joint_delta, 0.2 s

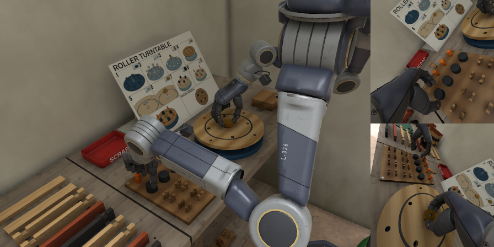R joints 35 25 -76 105 27 -73 -1, 405 16 872, 0 0 -100, 63 78 0, 24, tips 15 28 124, 24 68 125, 6 67 125, -10 42 56, -22 42 51. L joints 99 37 -85 100 56 -69 -31, 424 350 859, 0 0 -100, -92 38 0, 42, tips 15 -19 125, 24 -75 125, 7 -76 125, -10 -40 66, -21 -39 60. Torso joints 614. Base. Camera -106 714 1413, 61 -59 -53, -74 -67 -9

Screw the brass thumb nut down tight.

R395433537522232424816485t505525491i499486496m500488496r500500500l500500500 L498500501499500501500501t500500500i500500500m500500500r500500499l500499500
